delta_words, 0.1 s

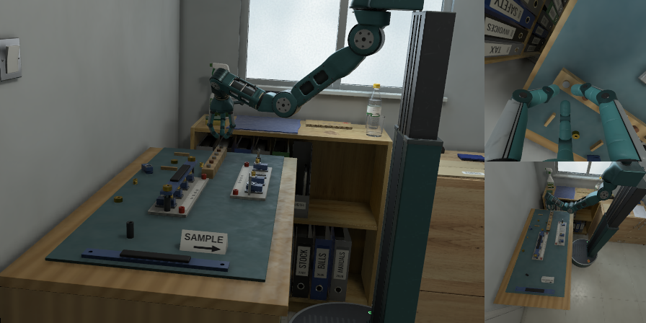R -59 458 2002, 2 100 9, -5 10 -99, 23, tips 0 -20 153, 17 10 153, -17 10 153. Base. Camera 1409, 1 27 96, 100 -5 0

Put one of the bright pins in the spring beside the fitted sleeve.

R down 10 away 2 tipnear 4 ccw 2 tipleft 1 close 1t500501500i500500500m500500500 B500500500
